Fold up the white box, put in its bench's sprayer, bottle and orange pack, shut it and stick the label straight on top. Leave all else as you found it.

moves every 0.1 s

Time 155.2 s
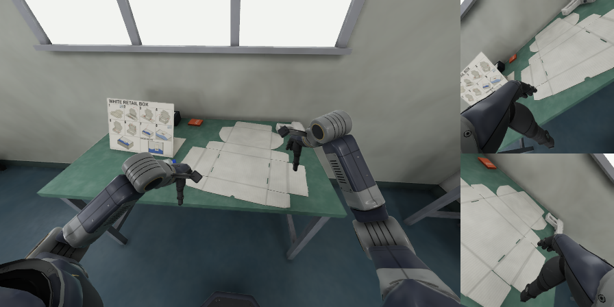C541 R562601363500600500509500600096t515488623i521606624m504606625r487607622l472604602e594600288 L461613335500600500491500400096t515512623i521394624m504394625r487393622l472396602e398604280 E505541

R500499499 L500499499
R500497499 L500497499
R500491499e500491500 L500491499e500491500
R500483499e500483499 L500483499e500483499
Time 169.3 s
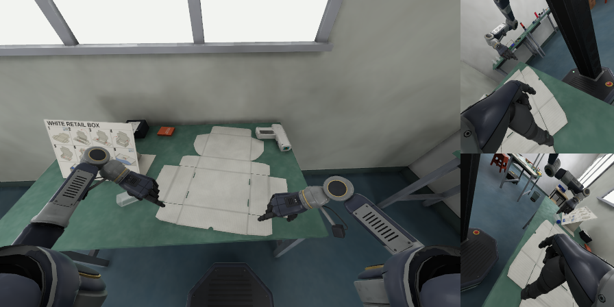C548 R542643300486599499401486497063t515493624i515599625m506544575r490541566l478539560e617599241 L424643316513599496406514530064t515507624i515400625m506456574r490460566l479461560e388601255 E500548

R500516499t500514499i500485495 L500515499t500486499i500515496e497496500
R500517499t500512494i500486489 L500516499t500489495i500512492
R500516499t500513486i500486483 L500516499t500489489i501514483
R500516499t501511485i500496493 L501517499t500489484
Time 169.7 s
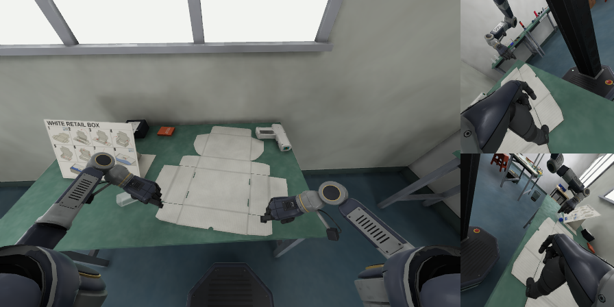C548 R542650300486599499401486497034t516512615i516579611m506544574r490541566l478539560e615602240 L424650316513599496406514530036t516490617i516421612m506456574r490460566l479461560e388601255 E500548

R500517499t500504491i501497494 L501517499t500495491i500503493
R501517499t499500498i500500499 L500516499t500495493i499501498
R501516499t499504500i500495498m500500499r500500499l501500499 L500516499t500497499i500502499m500500499r500500499l500500499
R500516499t500502498i500499499m501500500r500499500l501500500 L501516499t500498497i500501499m500500499r499500500
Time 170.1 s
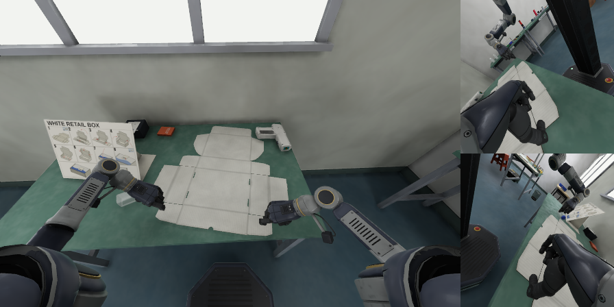C548 R542658300486599499401486496029t515516609i516577609m506544574r490541566l479539559e613604239 L424658316513599496406514530029t516484608i516423608m506456574r490460566l479461559e390604255 E500548

R500515499t500504499i500496499m500500499r500500499l500500499 L500514499m500500501r499500500
R500512499t501510496i501492496m500500497r500500497l500500497 L500512499t500500499m500500501r500500501e501500503
R500508499t501499499i500501500m500500501r500500501l500499500 L500508499
R501504500i499504500m500500501l500500501 L500504499
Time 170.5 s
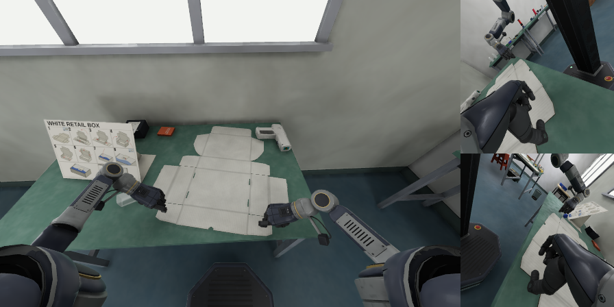C548 R542663300486599499401486497023t516520607i517574607m506544573r490540565l479539558e612606239 L424663316513599496406514530029t516484607i516423607m506456575r490460567l479461559e391605256 E500548

R501502499i499506501m500500502r500500502 L500502499
R500501499 Ll500500501
hold
Lr500500499
hold
R500499500 L501500500
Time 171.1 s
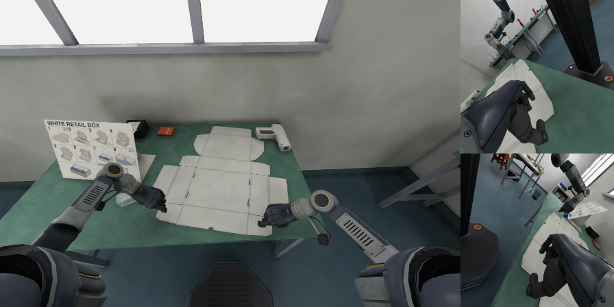C548 R542663300486599499401486497029t516516607i516578607m506544574r490540566l478539559e612606239 L424664316513599496406514530029t516484607i516423607m506456575r490460566l478461560e391605256 E500548

R500500502 L501500501
R500505502500499500500 L500505502
R500512500 L500512501
R500517499 L500517499
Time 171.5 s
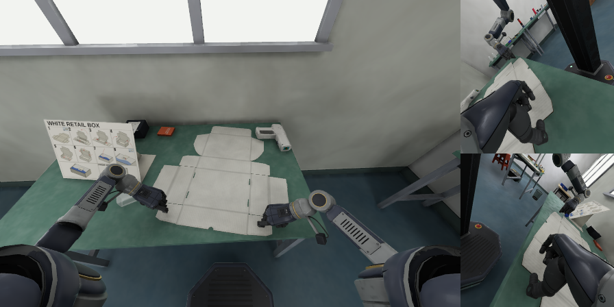C548 R542667301486599499401486496029t516516607i516578607m506544574r490540566l478539559e611607240 L424667317513599496406514530029t516484607i516423607m506456575r490460566l478461560e392606257 E500548

R500518499 L500518499500500500500
R498513499 L502512499500500499500
R495504500500500501500 L506504498500500498500
R493501500500500502500 L508501498499500498500
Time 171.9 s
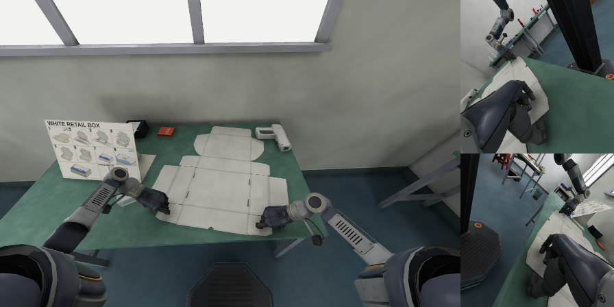C548 R540671301485599499401485496030t516516607i516578607m506544574r490540566l478539559e609609240 L425671317515599496406515530029t516484607i516423607m506456575r490460566l478461560e393607258 E500548

R492500501500500503500 L509500498499501498500
R494498501 L507498499499501498500
R496496500t499501500 L504495499
R502495499500499501500 L508495494500499499500
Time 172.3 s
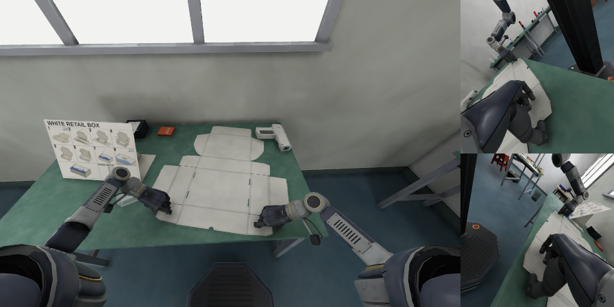C548 R539670301484599499401484495031t517515608i516578607m506544574r490540566l478539559e609610240 L427670316516599494406517530030t517485608i516423607m506456575r490460566l478461560e394608258 E500548

R511496498500497501500t498502499 L514496486500497499500e500505482
R517498498500496501500 L520498481500496499500t499497498e502508477
R518498498500496501500t498503498 L521499480500496499500
R518498498500496500500 L521499481500496500500
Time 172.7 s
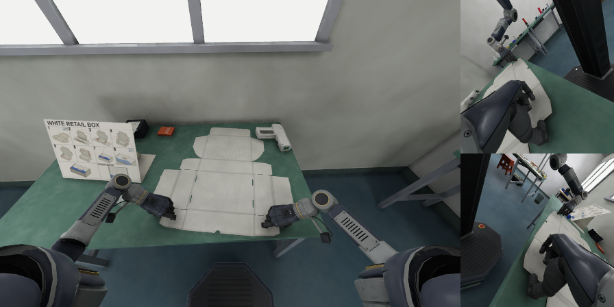C548 R547669301483599498402483490030t516515607i516578607m506544574r490540566l478539559e610608240 L434670309517599496405517525030t517485607i516423607m506456575r490460566l478461560e395611249 E500548

R517499498500495500500 L522498481500496500500t498497498
R517499498500495501500e506492504 L522498481500496499500t498497498
R517499498500495501500t499503498 L522499481500496499500
R515499498500496500500 L520499483500496499500t498497498
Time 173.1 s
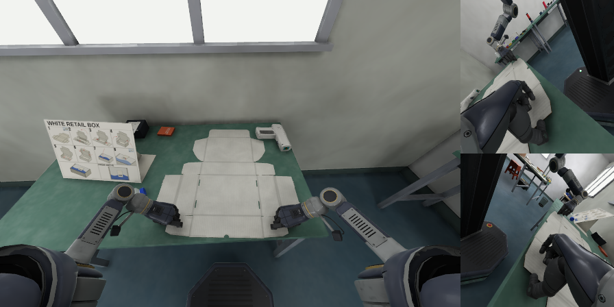C548 R555670301483599497403483484030t516516607i516578607m506544574r490540566l478539559e613605240 L442670302517599497403517518029t517484607i516423607m506456575r490460566l478461560e399615238 E500548

R511498498500497500500t499503498 L517498486500497499500t498497498
R507498499500497501500 L514498489500498499500
R503499499 L510499493t498497498
L507499496
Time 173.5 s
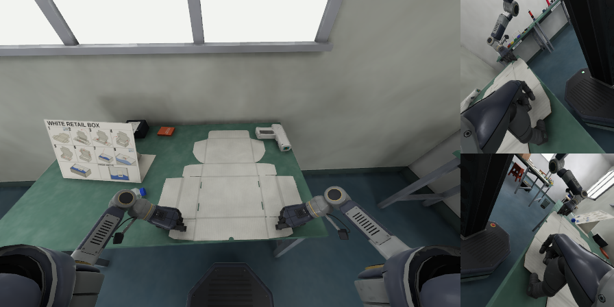C548 R559670301483599497403483481029t516517607i516578607m506544574r490540566l478539559e613604241 L445670298517599497403517515029t516484607i516423607m506456575r490460566l478461560e402616233 E500548

R497499499500499500500
hold
hold
R496490499499499502500 L505490498500500498500
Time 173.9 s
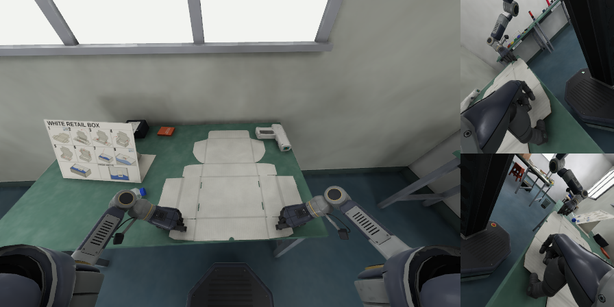C548 R559669301484599497403483481029t516516607i516578607m506544574r490540566l478539559e614604241 L446669298517598497403517515029t516484607i516423607m506456575r490460566l478461560e402616233 E500548

R494481500499499504500 L507481498499500496500t498497498
R490473500499499506500 L510473499499500494500
R485469499499499507500 L514469499499500493500e497498502
R480469499499499508500t497503498 L520470499499500492500
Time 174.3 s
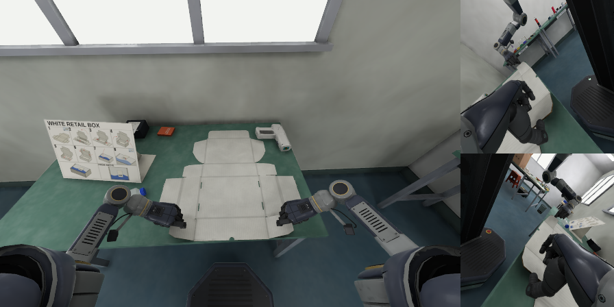C548 R556657301476597495405476481029t517516607i516578607m506544574r490540566l478539559e615603241 L449657298525597496404525514029t516483607i516423607m506456575r490460566l478461560e401616233 E500548

R475472499498499508500e501500505 L524473499499501492500
R471477499498499508500e499502507 L528477500499501492500
R468483498498499507500e496506507 L531483500498501492500
R465492499497499506500t497499499e493510510 L534492500497501493500t500500499
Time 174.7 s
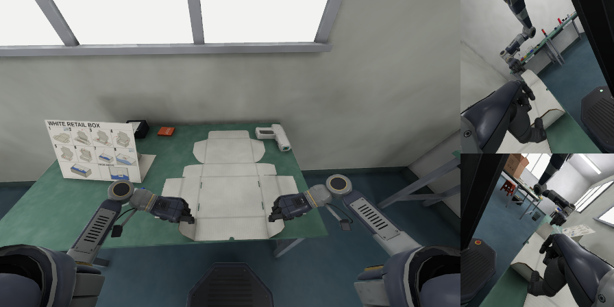C548 R544647301467594493408466481024t515521605i516578607m506544574r490540566l478539559e615603244 L461647299535594495407535514024t514479605i516423607m506456575r490460566l478461560e402617236 E500548

R464501499496499506500t498497500e491512514 L535500501496501495500t501502500
R464510500494498504500t499495501 L535509501494503496500t502505502
R466518500492497503500t500491503 L534517501492504497500t503508503
R467516499492496504500t501494501 L533516501492503496500t502506501
